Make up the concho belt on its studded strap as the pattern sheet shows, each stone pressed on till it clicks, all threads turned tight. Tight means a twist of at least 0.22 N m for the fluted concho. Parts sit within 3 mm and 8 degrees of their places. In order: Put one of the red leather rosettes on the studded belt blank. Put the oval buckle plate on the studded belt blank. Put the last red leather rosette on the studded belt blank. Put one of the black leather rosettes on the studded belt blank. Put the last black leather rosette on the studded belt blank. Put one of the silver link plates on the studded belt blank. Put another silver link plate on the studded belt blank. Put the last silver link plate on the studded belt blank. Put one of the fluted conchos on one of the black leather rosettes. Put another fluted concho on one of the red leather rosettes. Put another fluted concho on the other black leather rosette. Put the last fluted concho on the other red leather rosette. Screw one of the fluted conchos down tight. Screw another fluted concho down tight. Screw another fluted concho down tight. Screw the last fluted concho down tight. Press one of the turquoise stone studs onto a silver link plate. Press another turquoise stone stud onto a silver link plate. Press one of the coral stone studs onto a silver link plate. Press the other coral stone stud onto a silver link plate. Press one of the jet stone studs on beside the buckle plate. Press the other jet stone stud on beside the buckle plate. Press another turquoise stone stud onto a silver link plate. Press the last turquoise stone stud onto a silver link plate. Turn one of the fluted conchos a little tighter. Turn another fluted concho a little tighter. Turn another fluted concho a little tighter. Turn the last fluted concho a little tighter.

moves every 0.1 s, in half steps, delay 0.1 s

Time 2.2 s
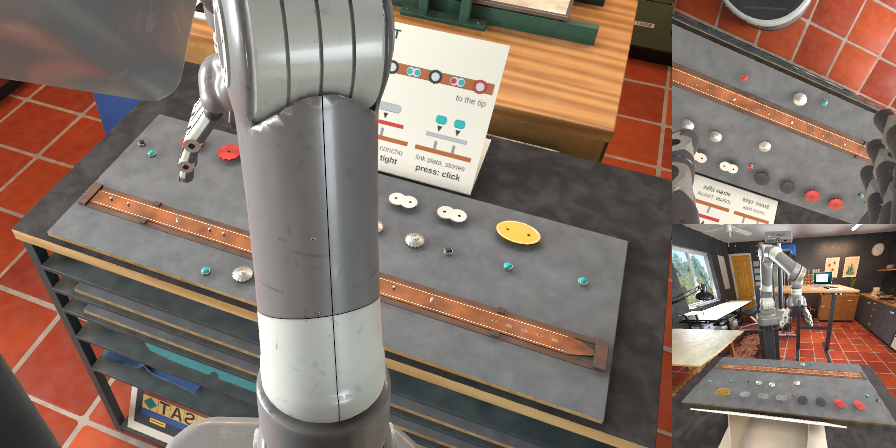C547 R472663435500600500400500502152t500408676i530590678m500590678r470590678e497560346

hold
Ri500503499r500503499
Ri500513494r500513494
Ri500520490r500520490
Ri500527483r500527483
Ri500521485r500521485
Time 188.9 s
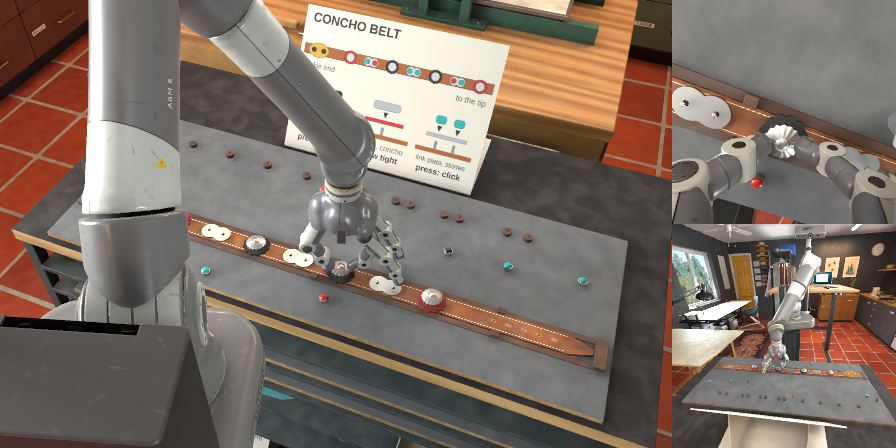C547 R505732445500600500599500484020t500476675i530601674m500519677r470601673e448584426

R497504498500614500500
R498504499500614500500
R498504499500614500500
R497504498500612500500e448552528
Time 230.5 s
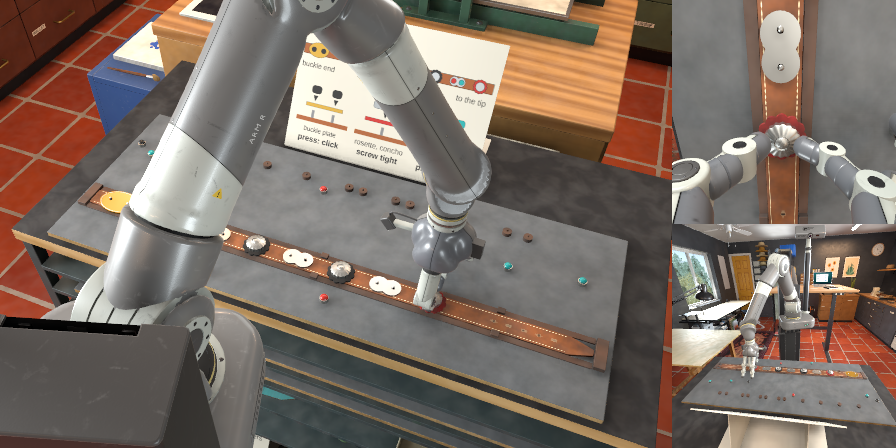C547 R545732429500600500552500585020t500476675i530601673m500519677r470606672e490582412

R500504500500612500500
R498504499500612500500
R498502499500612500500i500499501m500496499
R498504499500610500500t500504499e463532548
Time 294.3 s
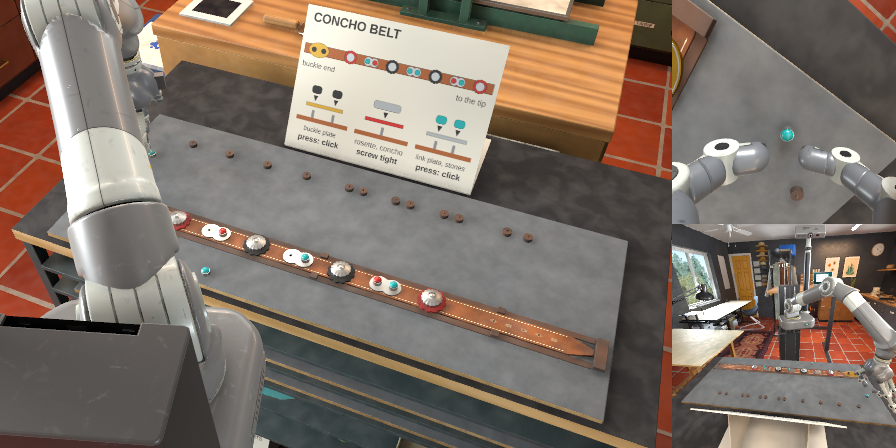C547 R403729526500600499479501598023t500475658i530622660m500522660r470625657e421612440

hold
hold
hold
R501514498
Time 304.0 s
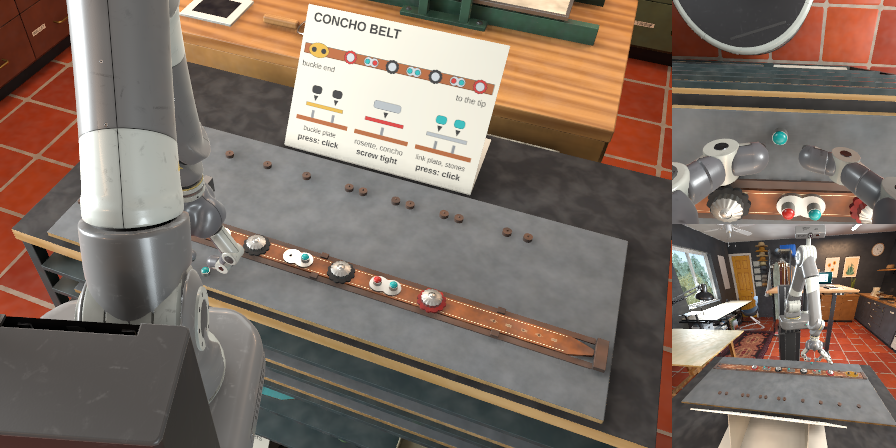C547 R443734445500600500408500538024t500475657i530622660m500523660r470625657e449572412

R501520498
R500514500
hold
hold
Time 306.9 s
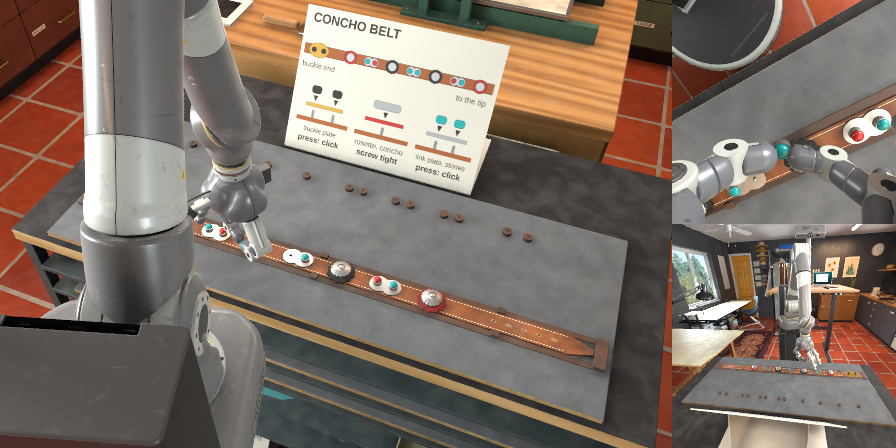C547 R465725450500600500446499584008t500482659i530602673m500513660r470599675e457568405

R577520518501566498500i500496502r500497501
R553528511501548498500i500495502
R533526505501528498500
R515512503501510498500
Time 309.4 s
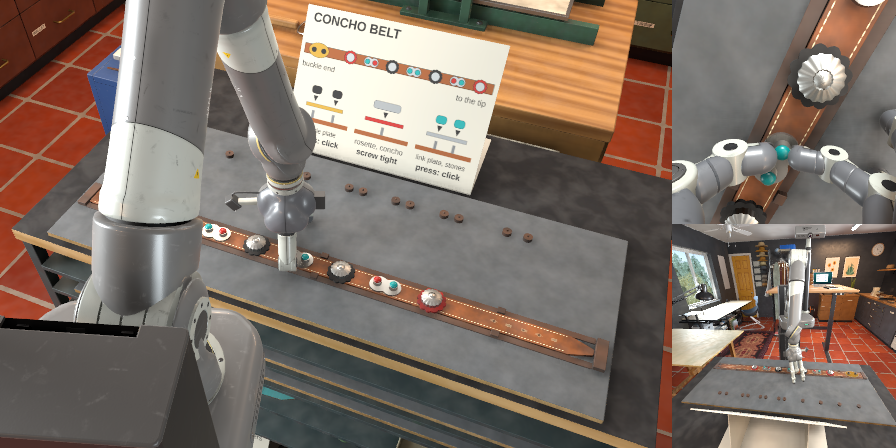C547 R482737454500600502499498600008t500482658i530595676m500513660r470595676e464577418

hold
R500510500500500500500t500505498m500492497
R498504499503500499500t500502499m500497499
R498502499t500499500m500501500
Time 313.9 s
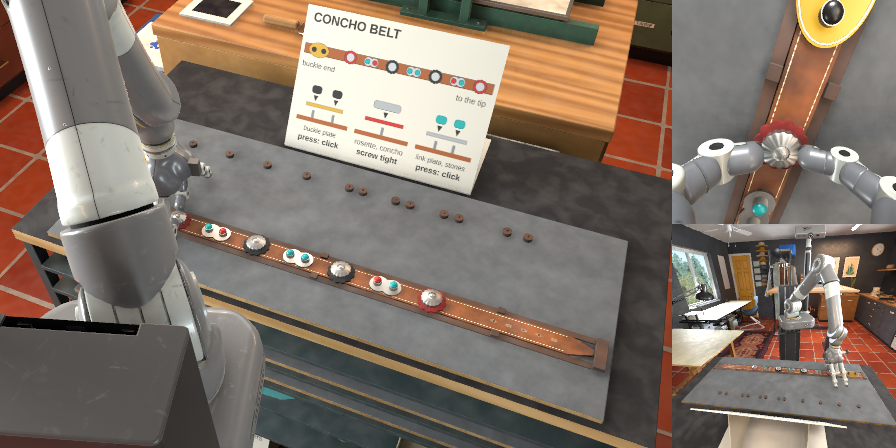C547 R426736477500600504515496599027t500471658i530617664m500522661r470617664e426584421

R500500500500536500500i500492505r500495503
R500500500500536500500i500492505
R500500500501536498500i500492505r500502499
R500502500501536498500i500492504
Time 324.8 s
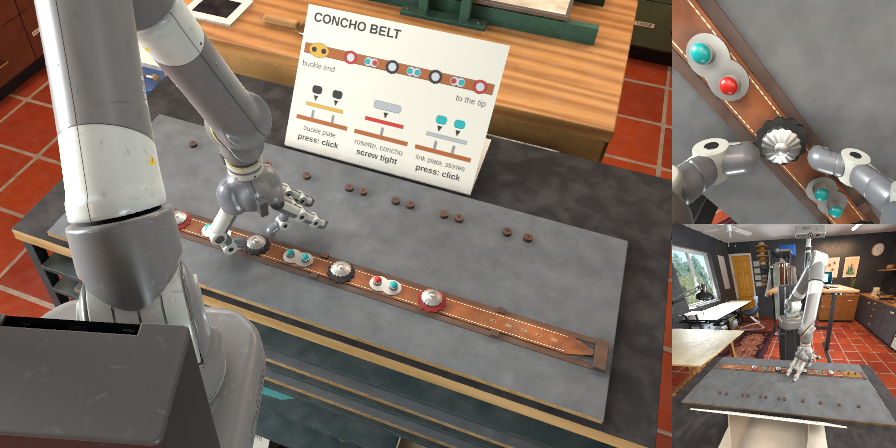C547 R466734460503600501587497549040t500467658i530624658m500530661r470620661e436580420

R512462496501486498500
R524458489500470500500
R540464483499450502500i500502498
R555472479499434502500r500502498
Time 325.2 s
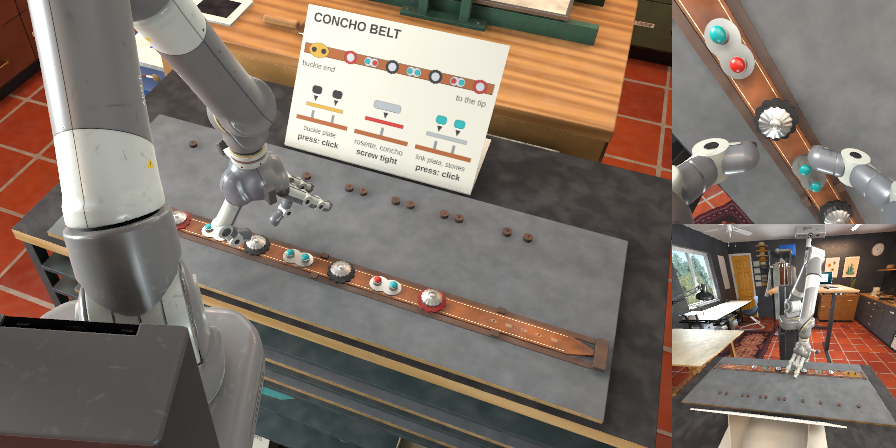C547 R470726459503600503578496563040t500467658i530623659m500530661r470623659e438574413

R571484473500428500500
R579494468500426500500
R583500466498426499500i500503497r500503497
R581500468498426499500
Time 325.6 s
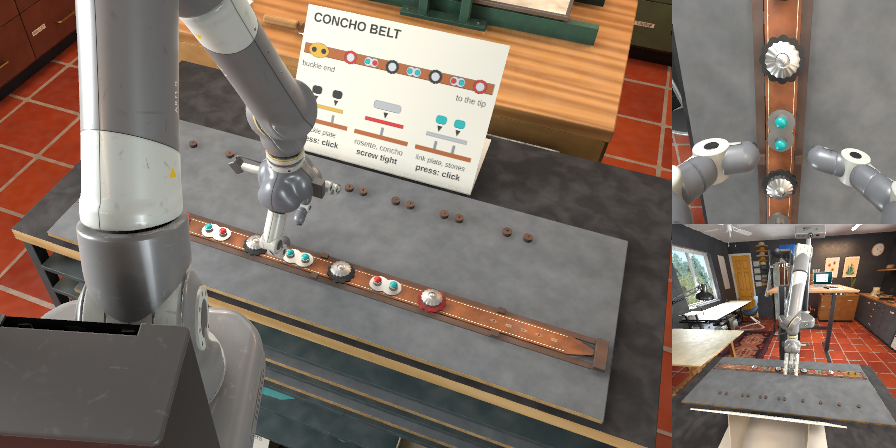C547 R485723453501600503533496594040t500467658i530623659m500530661r470623659e453570408

R575508470500426500500
R568518473500426500500
R553530478500438500500
R536540486500456500500
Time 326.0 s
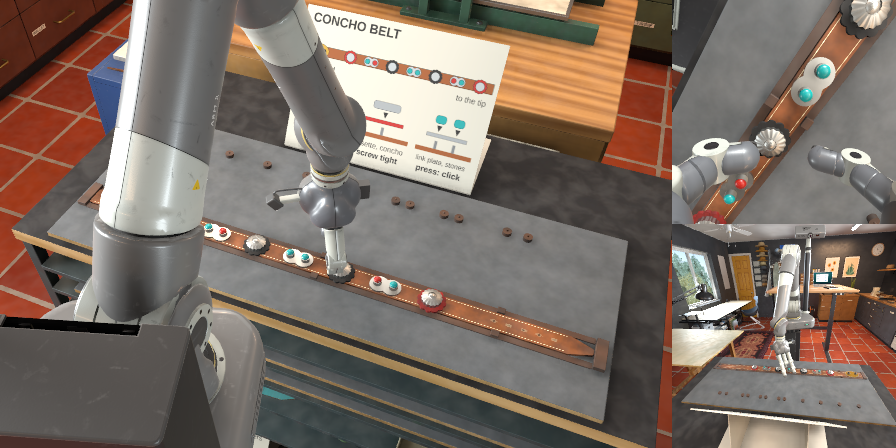C547 R501726447499600503477497597040t500467658i530622659m500530661r470623659e470570406

R520540492500474500500
R507534497
R502526501
R498520499
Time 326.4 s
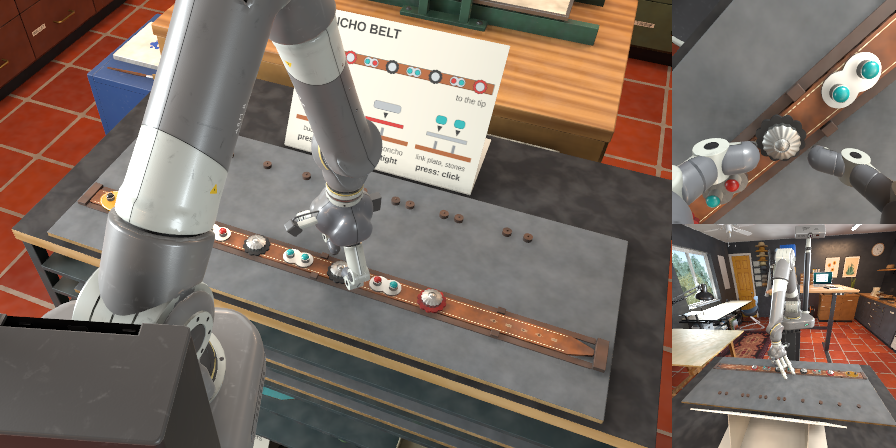C547 R505734445498600503462497592040t500467658i530622659m500530661r470623659e480575409

R500512500
R500506500
hold
hold
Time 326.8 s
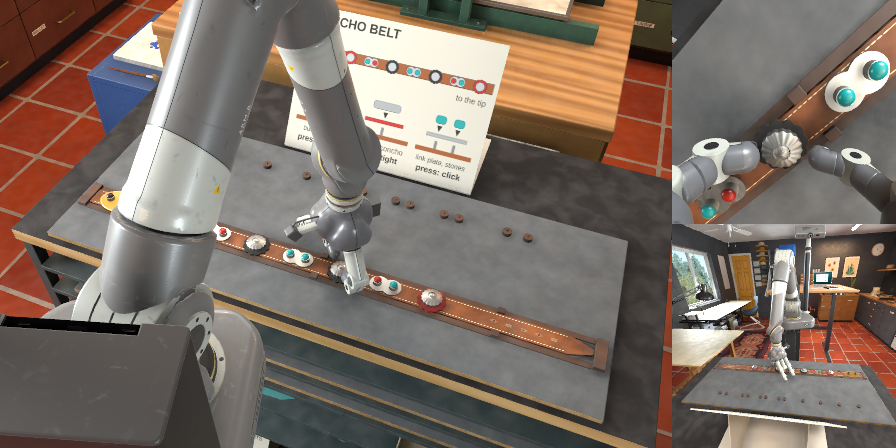C547 R505736445498600503462497592040t500467658i530622659m500530661r470623659e481577411

Rt500501500i500502498m500499500r500502498
Rt500506500m500494500
hold
Rm500494500
Rt500503500m500494500
Rt500498500m500494500
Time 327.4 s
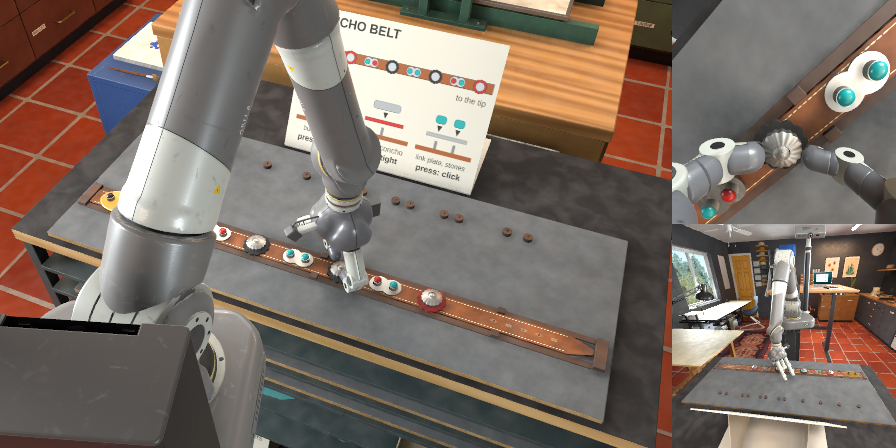C547 R505736445498600503462497592029t500472658i530621660m500525661r470622660e481577411

Rm500494500
Rt500500499m500499499
Rt500507497i500501499m500490494r500501499
Rt500513494i500498502m500481489r500497502
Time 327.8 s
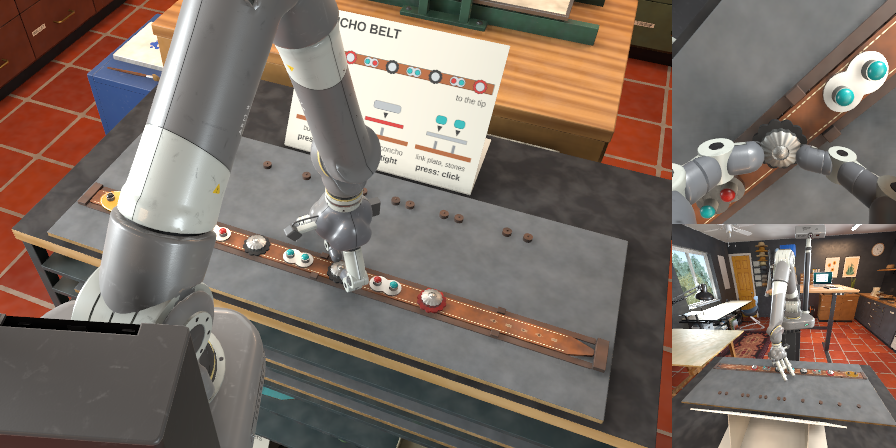C547 R505736445498600503462496592025t500471658i530621660m500520661r470622660e481577411

Rt500516492i500494505m500475484r500494505
R500500500500508500500i500492506r500493505
R500500500500524500500t500517492i500492506m500473484r500495504
R500500500501534498500i500494505r500496503
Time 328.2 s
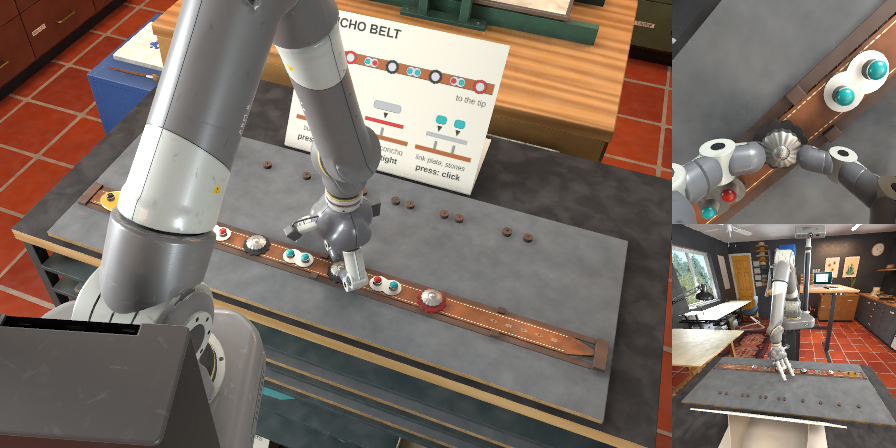C547 R505736445499600503464497593025t500472658i530616665m500521661r470613666e481577411

R500500500501536498500i500493504r500499501
R500500500500536500500i500496503
R500500500500538500500
R500500500500538500500e481502511
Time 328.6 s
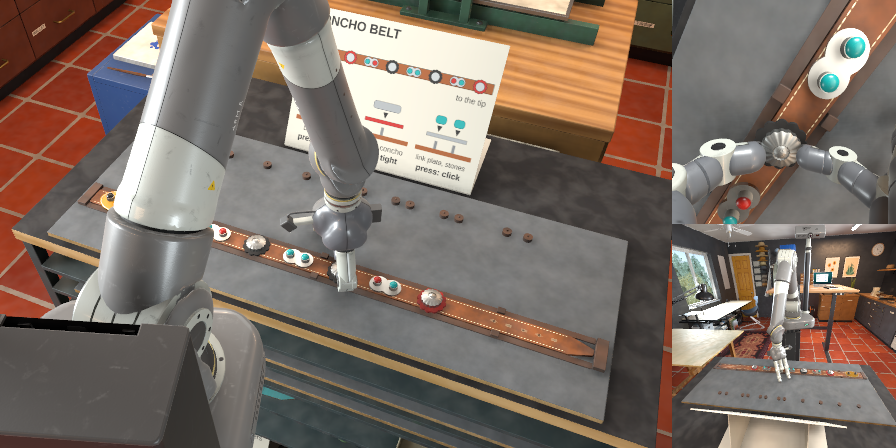C547 R505736445500600503490497599024t500473658i530605672m500521661r470609670e478577413

R500500500500536500500
R500500500500536500500
R500500500500536500500
R500500500501536498500
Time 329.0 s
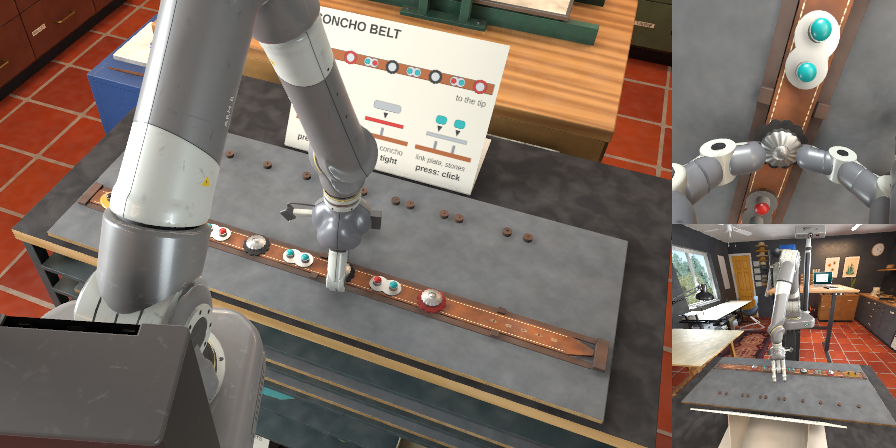C547 R505736445501600503518497598024t500473658i530607671m500521661r470609670e474577415

R500500500501538498500
R500500500500538500500
R500500500500538500500
R500500500501538498500
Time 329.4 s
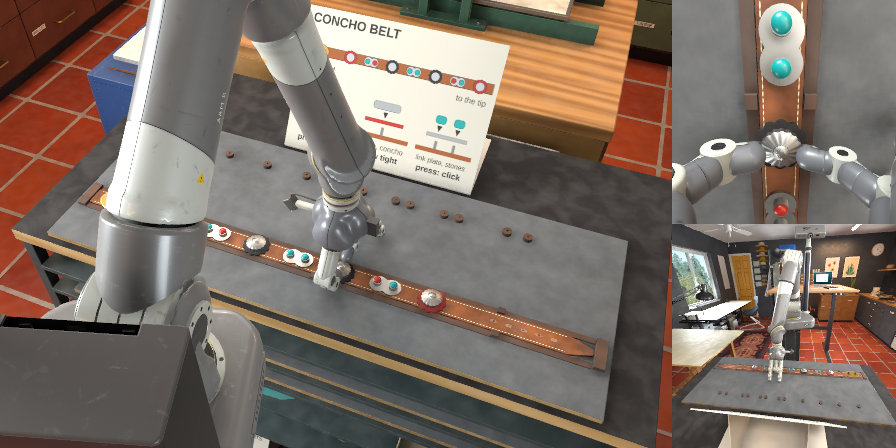C547 R505736445501600503544497590024t500473658i530607671m500521661r470609670e471578416

R500500500501538498500
R500500500500538500500
R499500502500538500500
R499500502500538500500
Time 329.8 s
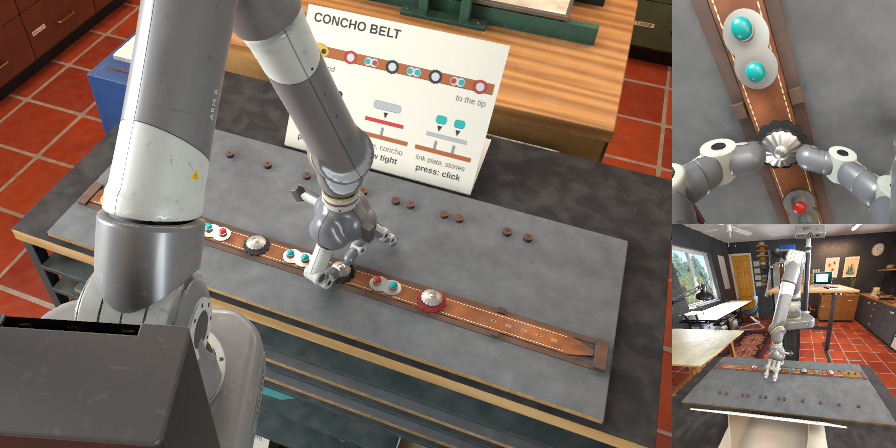C547 R506736445502600502567497574024t500473658i530607671m500521661r470609670e467579418

R499500502500540500500
R499500502501534498500
R499500502501524498500
R501500503500518500500
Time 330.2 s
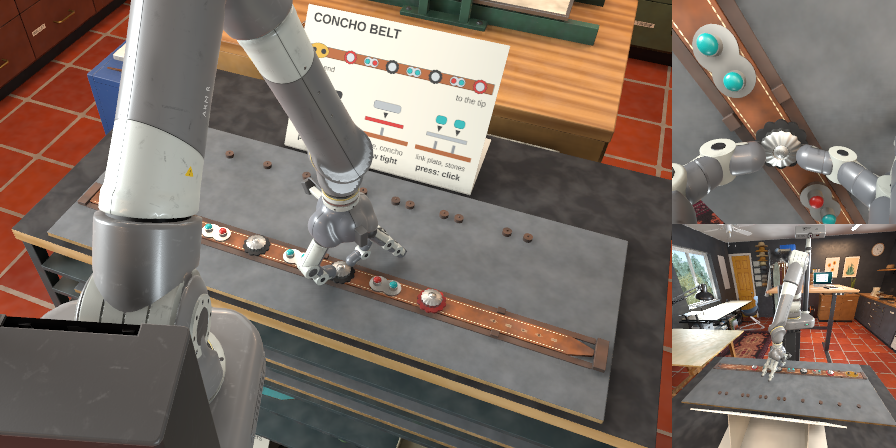C547 R506736445503600502583497555025t500473658i530607671m500521661r470609670e464579420

R501502503500516500500e486506510
R499500502500496500500
hold
hold
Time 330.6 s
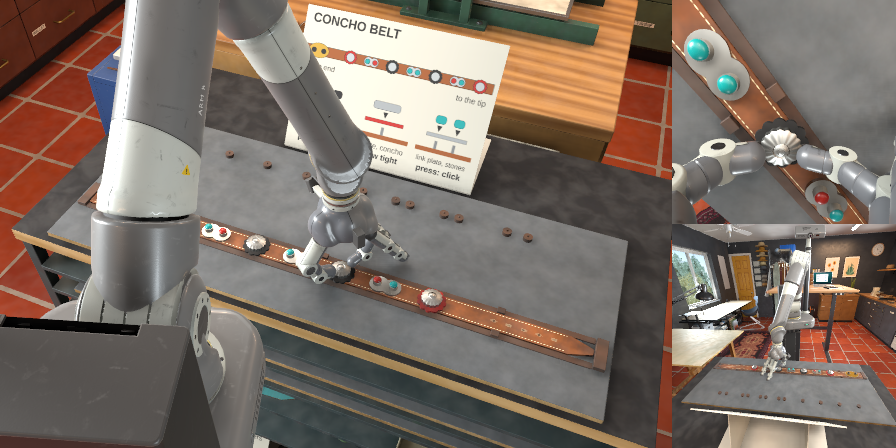C547 R506736445503600501585497552025t500472659i530607671m500521662r470609670e463580421

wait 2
Rt500509496m500485493
Rt500501500m500499500
Rt500498500m500501500
Rt500497500m500503500
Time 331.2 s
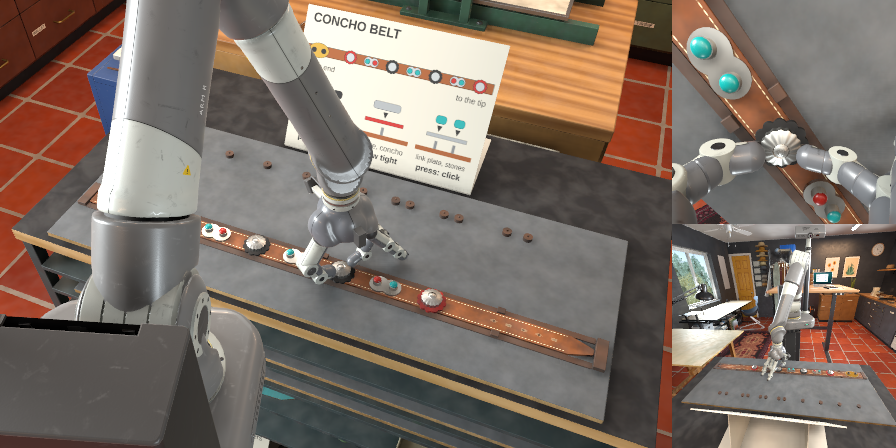C547 R506736445503600501585497552025t500472659i530607671m500521662r470609670e463580421

Rt500495500m500505500
Rt500492499i500506495m500510499r500506496
R501500498t500496500i500511491m500508499r500508494
Rt500499500i500509493m500505499r500512491
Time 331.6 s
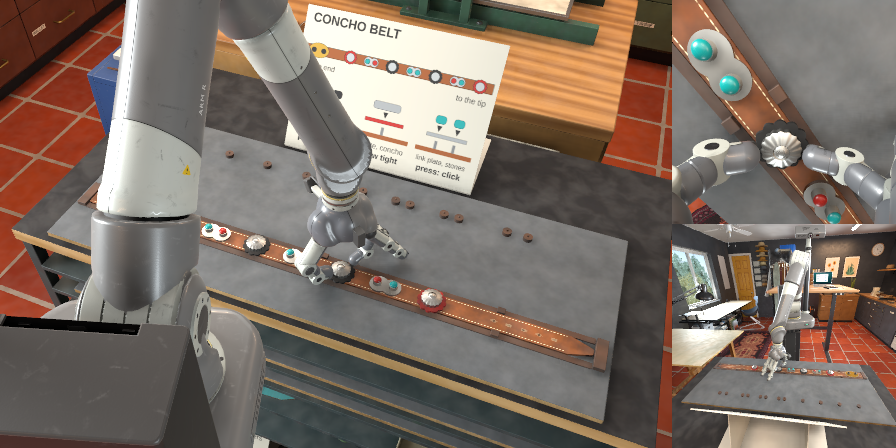C547 R506736445503600501585497553038t500466658i530609670m500528661r470611668e463580421

R500496500t500501500i500509493r500508493
R500490500i500514488r500508493
R500484500501500498500i500513489
R500476500t500501500
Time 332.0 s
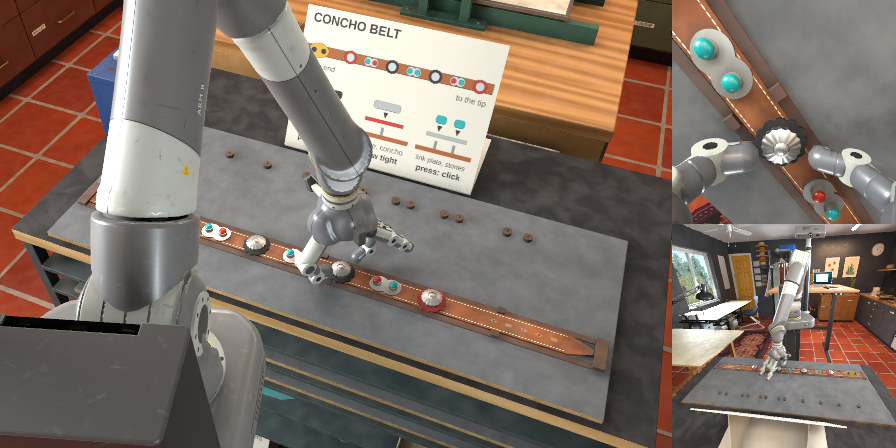C547 R506735445503600502585496553041t500467658i530616664m500531661r470622659e462579420

R507466497500492500500i500508493
R517460492500478500500i500505496
R530460487500460500500
R547466480499442502500
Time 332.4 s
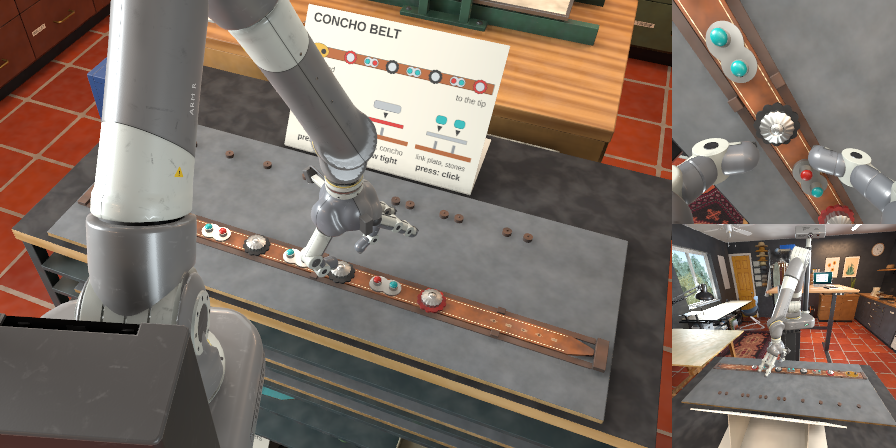C547 R508727444504600503578495562040t500467658i530624657m500531661r470624657e461575415

R564478475497430501500
R579490471498426499500
R585498465500424500500
R588500465500422500500
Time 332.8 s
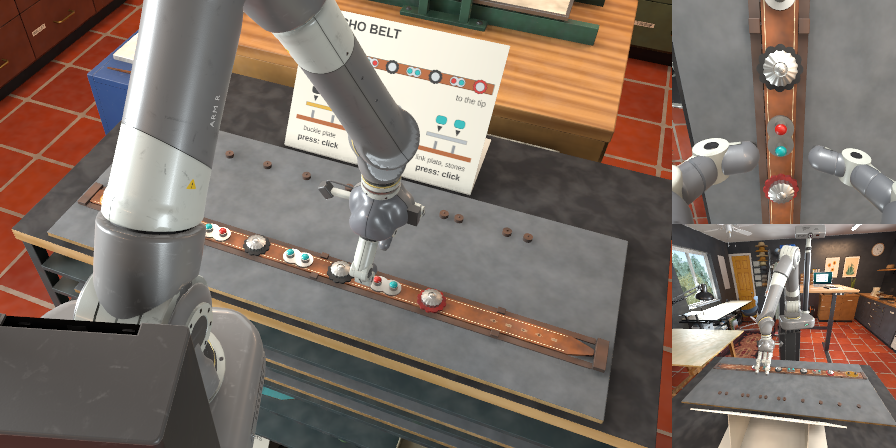C547 R523723438502600503535496594040t500467658i530625657m500531661r470624657e472572407

R584504467500422500500
R572516471500426500500
R556528477500436500500
R539538485500452500500
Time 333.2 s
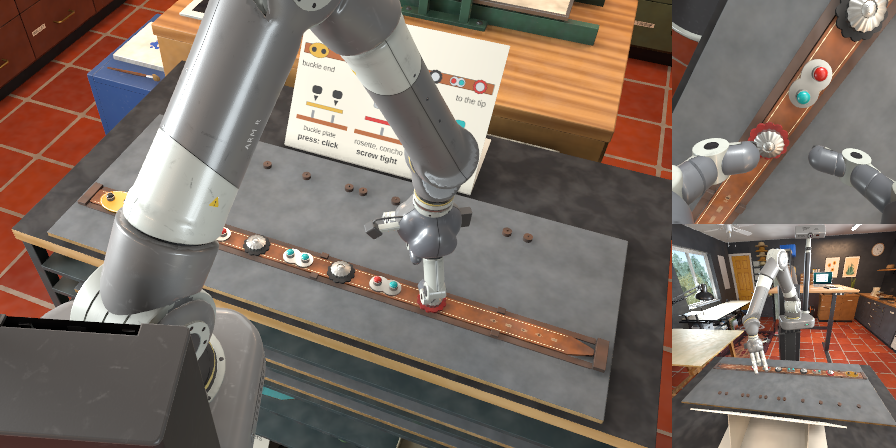C547 R540725431499600504478496597040t500467658i530625657m500531661r470624657e490574401

R523540491501470498500
R509536497
R503528499
R500522500
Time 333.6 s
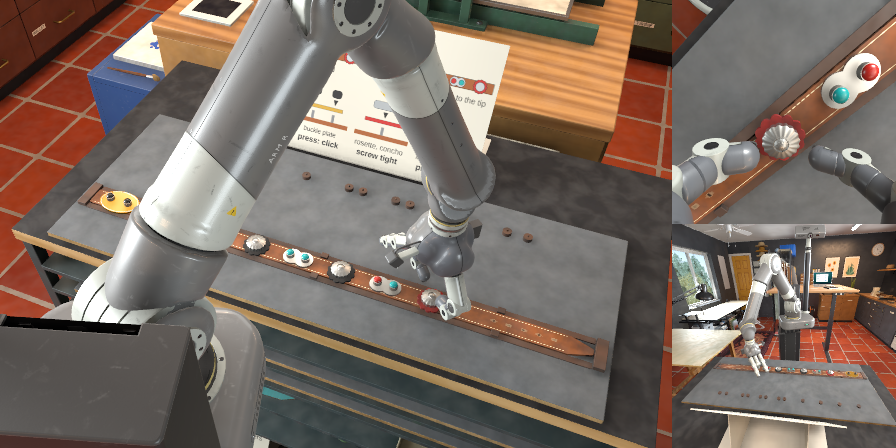C547 R544734430499600504459496591040t500467658i530625657m500531661r470624657e500580401

R498514499
R500506500500500500500
hold
hold
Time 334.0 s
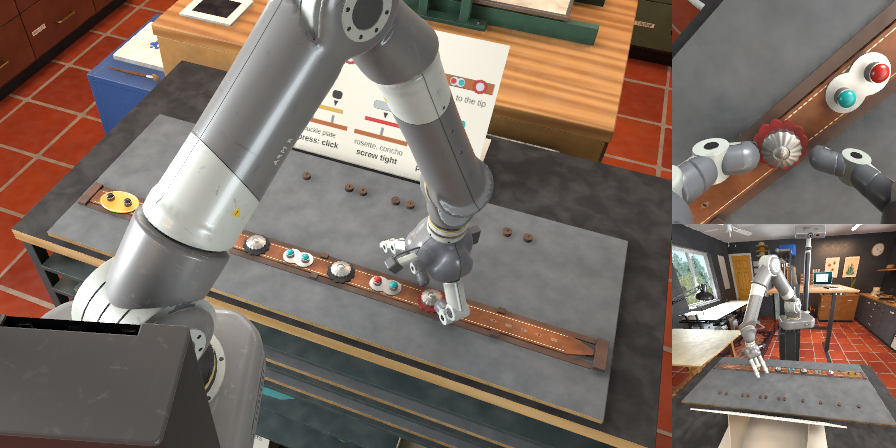C547 R544736430499600504460496591040t500467658i530625657m500531661r470624657e501582402

hold
Rt500505500m500494500
hold
Rt500505500m500494500
Rm500494500
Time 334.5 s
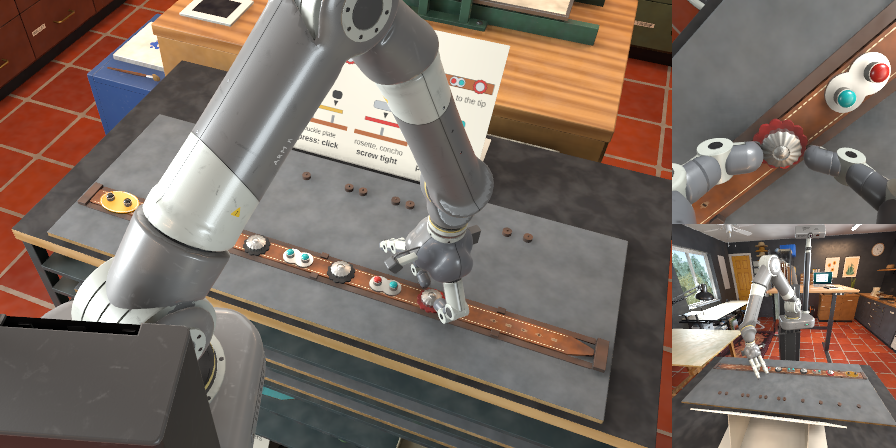C547 R544736430499600504460496591032t500471658i530625657m500526661r470624657e501582402

Rt500498500m500494500
Rm500494500
Rt500501499i500499500m500497498
Rt500508496i500496503m500488493r500496504
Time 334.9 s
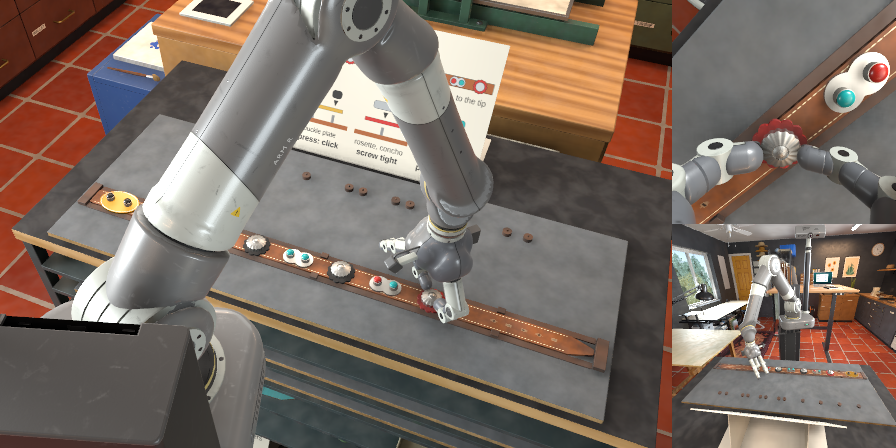C547 R544736430499600504460496591027t500470658i530625657m500521661r470624657e501582402

R499500497t500514493i500493506m500480487r500493506
Rt500517492i500492506m500475485r500493506
R500498500500508500500t500518492i500492506m500474484r500492506
R500498500500522500500i500492506r500492506
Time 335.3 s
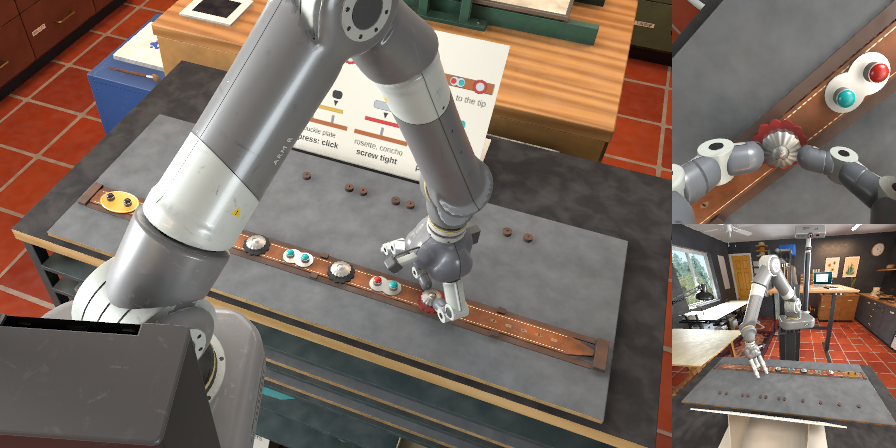C547 R544736430499600504461496592027t500471658i530617663m500521661r470618663e501582402

R500500500500532500500i500492505m500473484r500492506
R500500500500536500500i500492505r500492505
R500500500500538500500i500492505r500493504
R500500500500538500500i500492505r500495503
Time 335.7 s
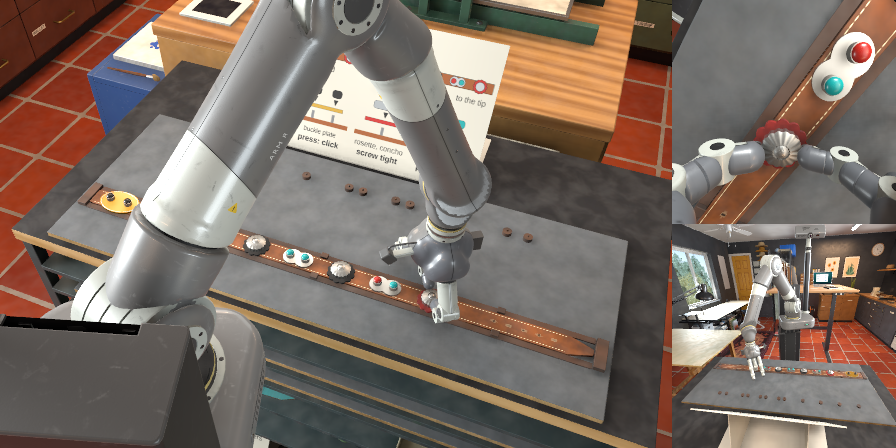C547 R545736430500600503484497599026t500472659i530607669m500522661r470607670e499582404

R500500500500538500500i500492504r500494503
R500500500500536500500i500491504r500494503
R500500500500536500500
R500500500500538500500i500496502r500495502
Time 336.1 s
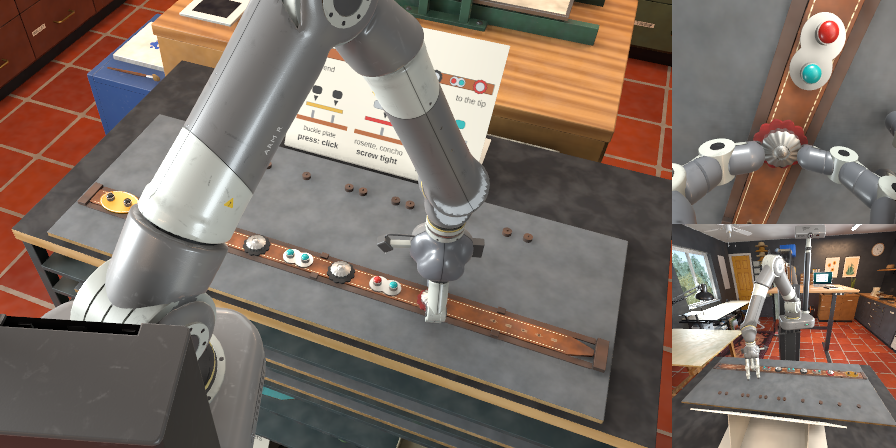C547 R545736430501600503512497599026t500472659i530597675m500521661r470600674e497582407

R500500500500538500500
R500500500500538500500r500496502
R500500500501538498500
R500500500501538498500
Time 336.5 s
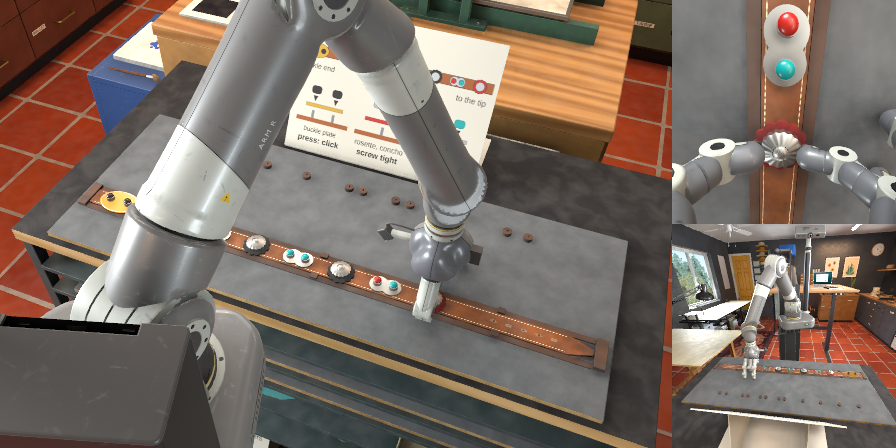C547 R545736430502600503540497592025t500472659i530594676m500521661r470596676e494583410

R500500500502538501500e485506519
R500500500502538501500
R500500500500538500500
R500500500500538500500
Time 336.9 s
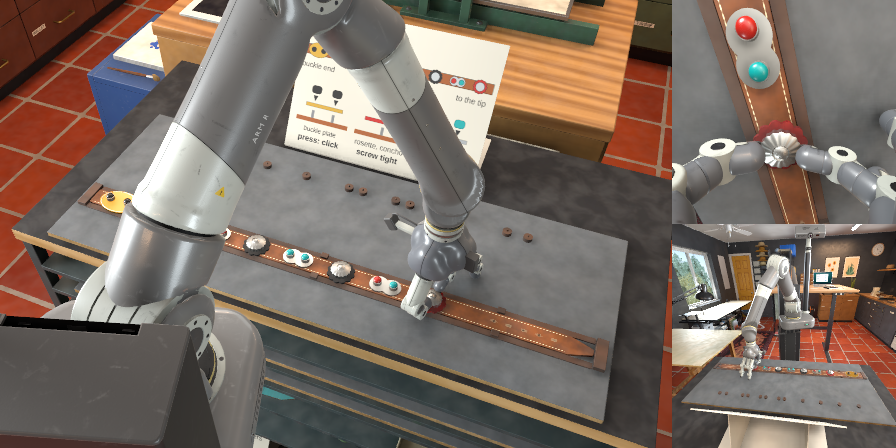C547 R545736429502600503564496577024t500472659i530594676m500520661r470595676e491584414

R500500500500538500500
R500500500501538498500
R500500500501540498500
R500500500500540500500
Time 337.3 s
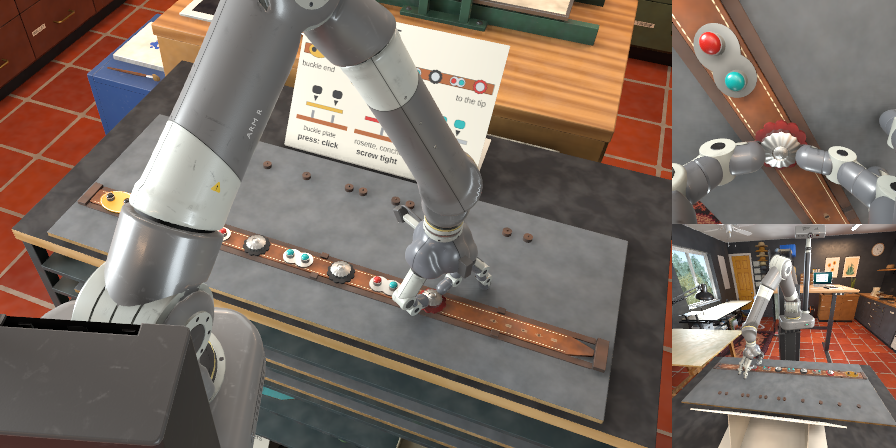C547 R545736429503600502582496556024t500472659i530594676m500520661r470595676e488585417

R499500502500532500500
R499500502500518500500
R500500500
hold
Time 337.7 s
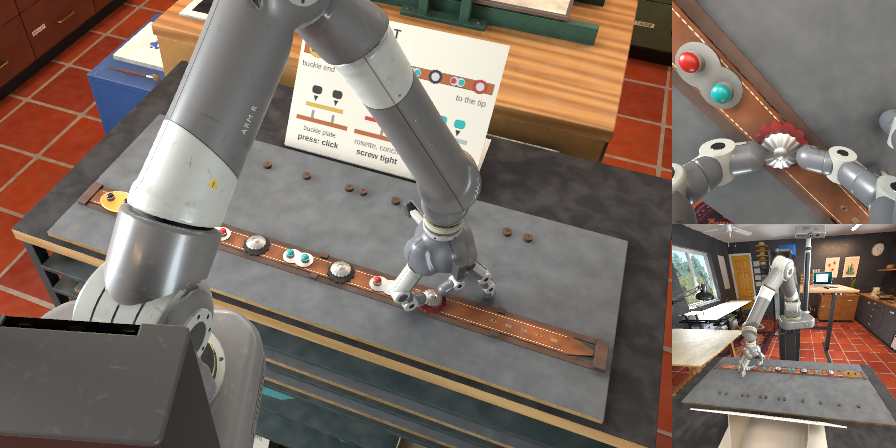C547 R545736429503600501591497542025t500472659i530594676m500521661r470595676e486586419

hold
Rt500510495m500485492
Rt500501500m500498500
Rt500499500m500501500
Rt500497500m500503500
Rt500496500m500505500
Rt500493500i500509496m500510500r500509496
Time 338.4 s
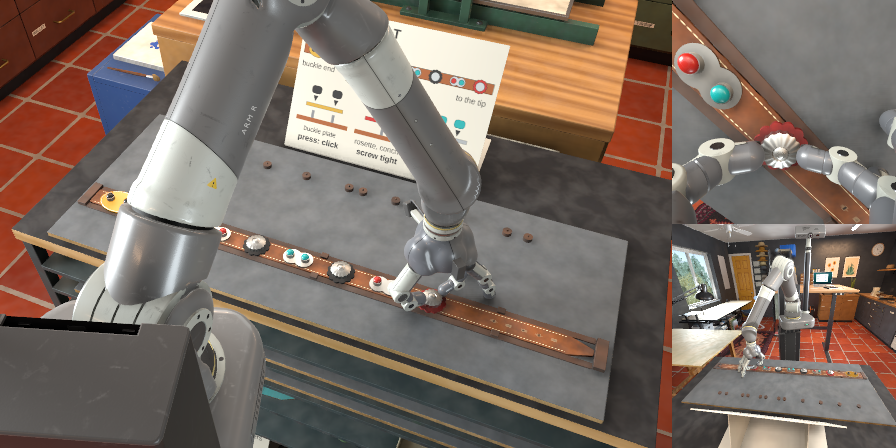C547 R545736429503600501591496541027t500471659i530594676m500521661r470595676e486586419

Rt500494499i500519490m500510499r500517491
Rt500497499i500520488r500517490
Ri500516489r500513491
Ri500512490r500511491
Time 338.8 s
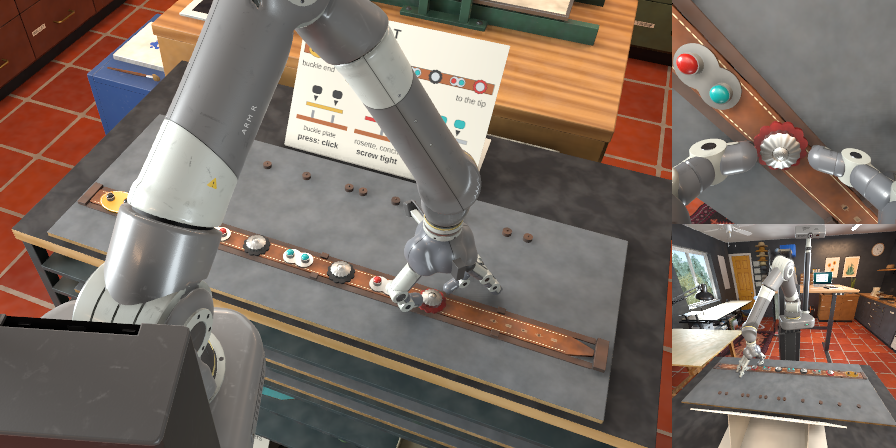C547 R545736429503600501591496540043t500465658i530611668m500532661r470609669e486586420

R500498500i500509493r500511491
R500492500498500503500
R500482500498500506500i500503498r500505496
R502474501
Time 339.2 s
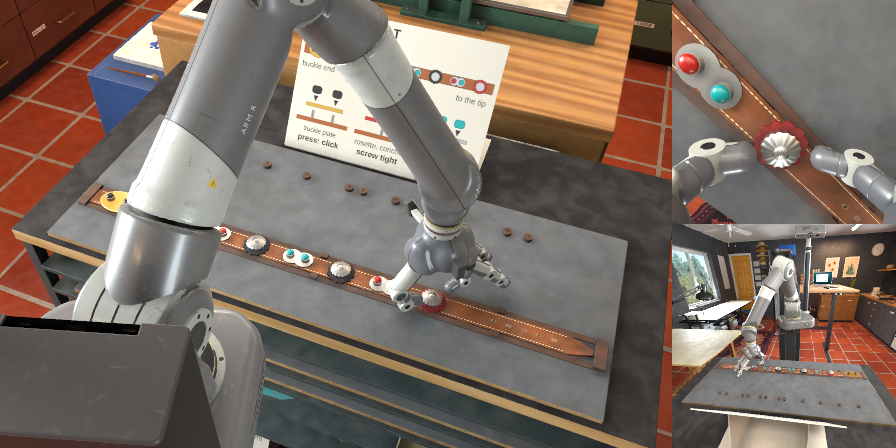C547 R545735429502600501591498540044t500465658i530624658m500533660r470622659e486586420

R499466497499500502500
R490460493
R482456488
R476454482
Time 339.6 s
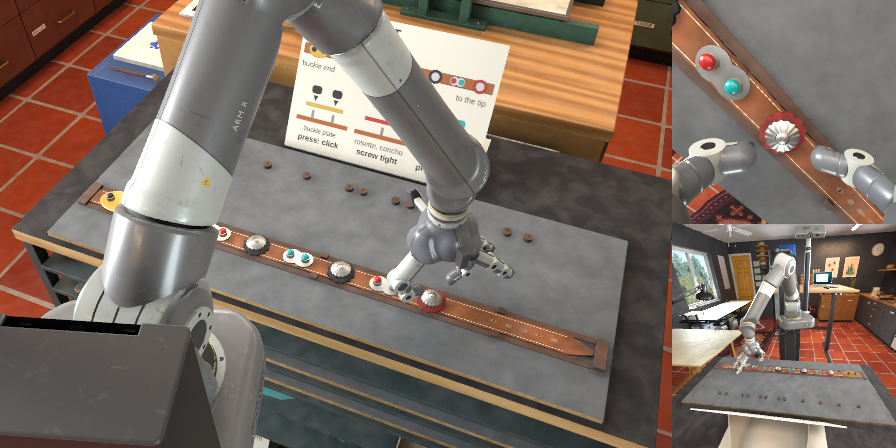C547 R544728429500600500592499540044t500465658i530625657m500533660r470624657e482582417

R468444476
R459424471
R456408466
R454404465
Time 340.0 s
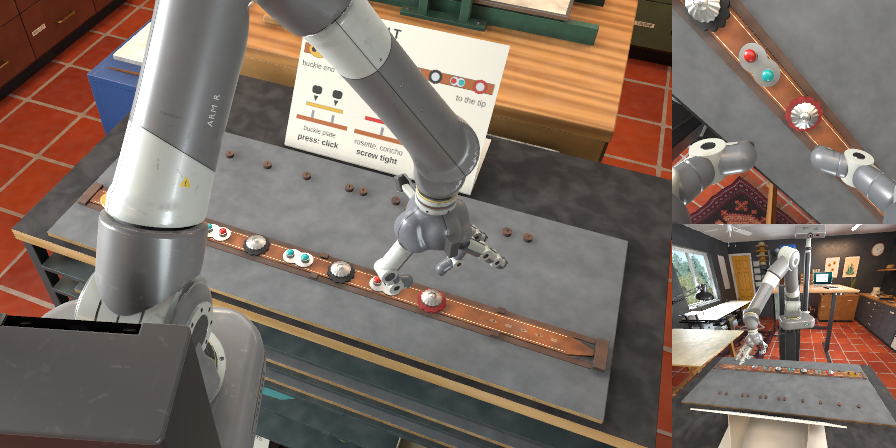C547 R537715424501600501592499540044t500465658i530625657m500533660r470624657e473572407

R457410467
R463424473
R471442478
R479460484
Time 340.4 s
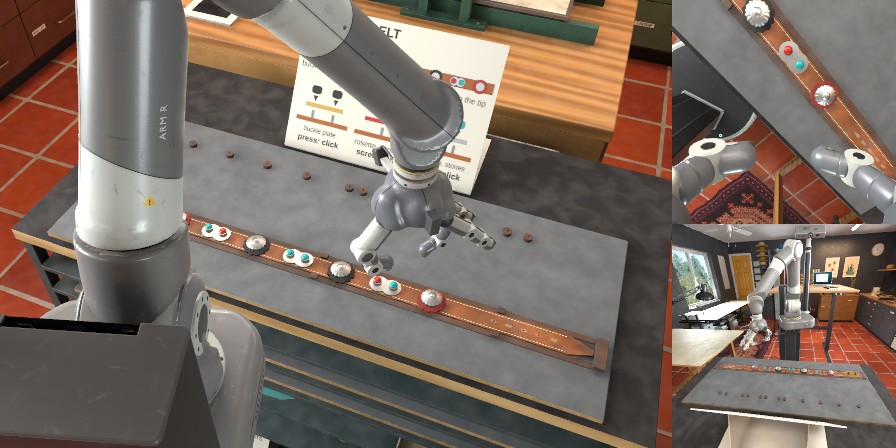C547 R528696417501600501591498540044t500465658i530625657m500533660r470624657e461560386

R489474491
R495488497
hold
hold
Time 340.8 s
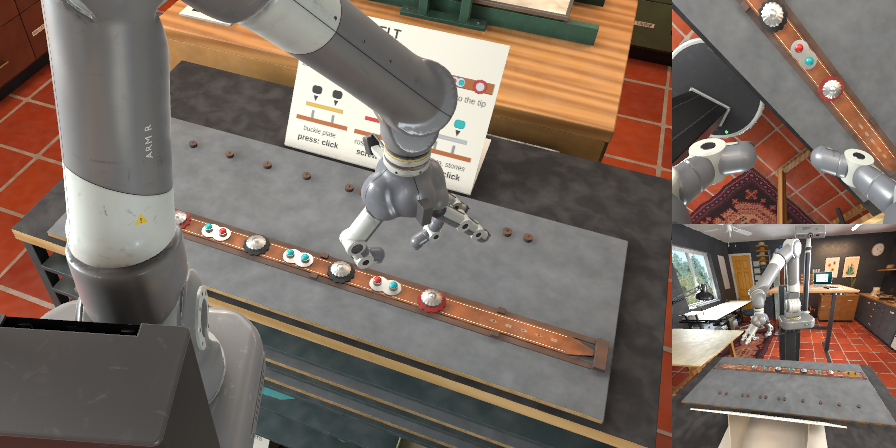C547 R525689414501600501592499540044t500465658i530625657m500533660r470624657e459557375

hold
hold
hold
hold
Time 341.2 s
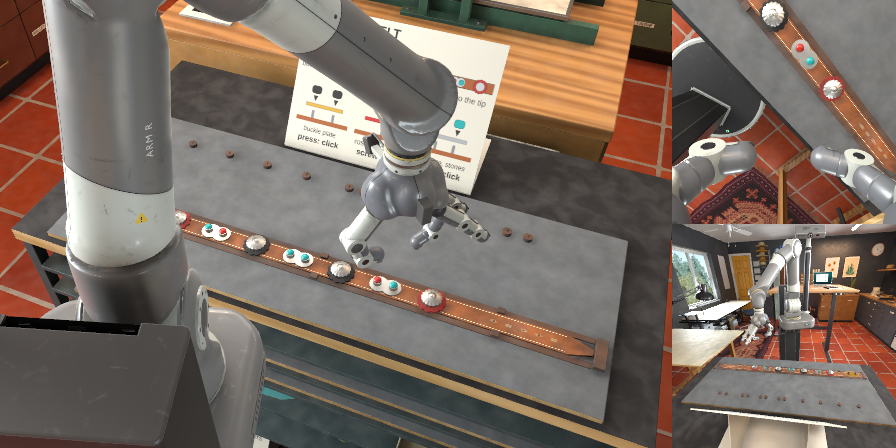C547 R525689414500600500592500540044t500465658i530625657m500533660r470624657e459557376

hold
hold
hold
hold
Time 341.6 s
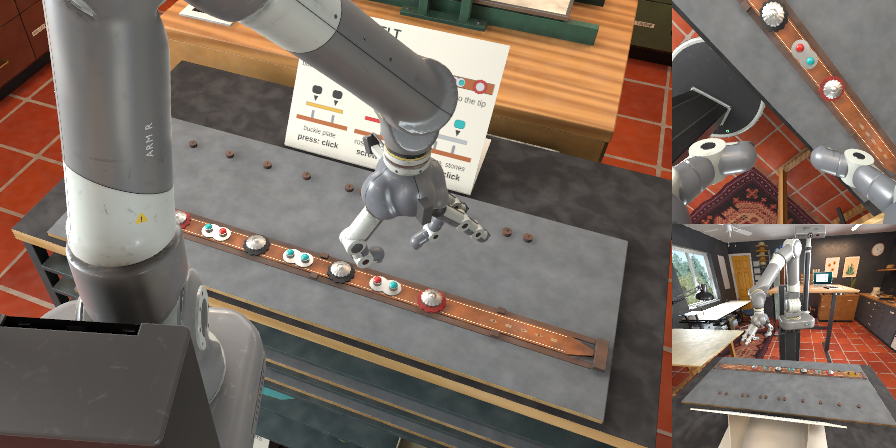C547 R525689414500600500592500540044t500465658i530625657m500533660r470624657e459557376

hold
hold
hold
hold
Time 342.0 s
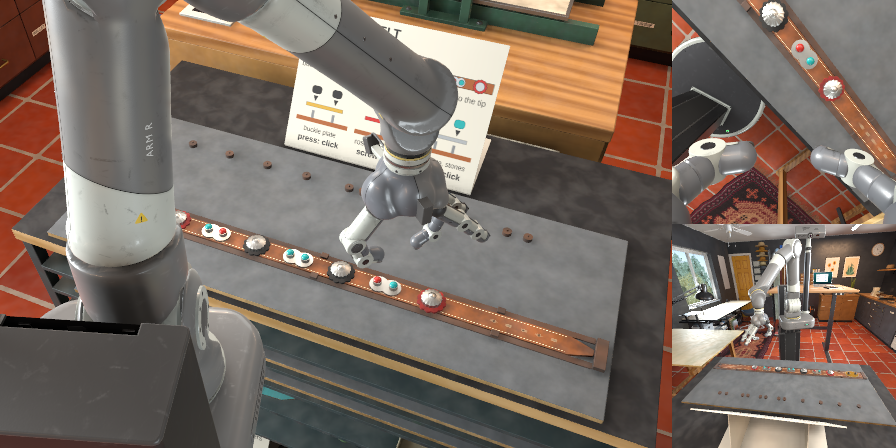C547 R525689414500600500592500540044t500465658i530625657m500533660r470624657e459557376

done
